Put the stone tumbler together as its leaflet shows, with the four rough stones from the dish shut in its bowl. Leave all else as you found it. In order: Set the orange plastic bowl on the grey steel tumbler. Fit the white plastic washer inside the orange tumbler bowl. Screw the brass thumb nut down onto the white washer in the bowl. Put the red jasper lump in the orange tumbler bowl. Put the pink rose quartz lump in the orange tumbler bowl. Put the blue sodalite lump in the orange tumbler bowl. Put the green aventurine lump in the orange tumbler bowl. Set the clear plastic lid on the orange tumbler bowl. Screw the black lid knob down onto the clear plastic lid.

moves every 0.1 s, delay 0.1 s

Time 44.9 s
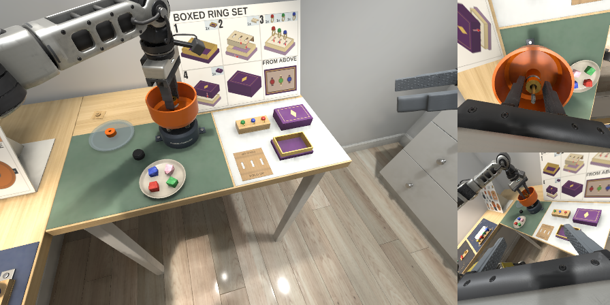C551 R564549319419546537553528580110e610577250 L461589363500600500511500401036e421536302

L500500500500443500500
L500500501500443500500
L500500500500443500500
L500500500500443500500
L500500500500444500500
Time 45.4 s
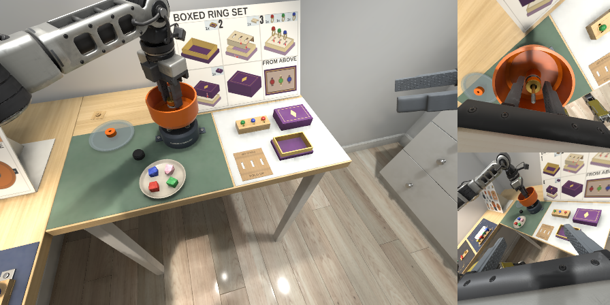C551 R564549319419546537553528580110e610577250 L461589363500600500591500460036e421538302

L500500500500444500500
L500500500500443500500
L500500500500443500500
L500500500500443500500
L500500500500443500500
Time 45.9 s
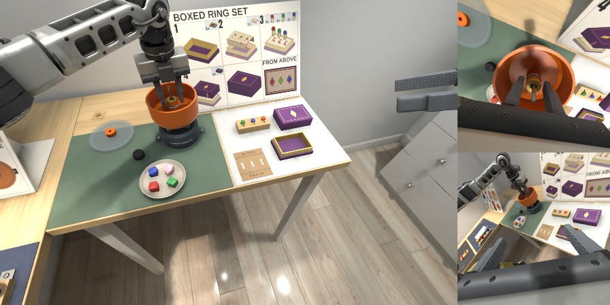C551 R564549319419546537553528580110e610577250 L461589363500600500587500549036e422539302

L500500500499443500500
L500500500499444500500
L500500500500444500500
L500500500500443500500
L500500500500443500500
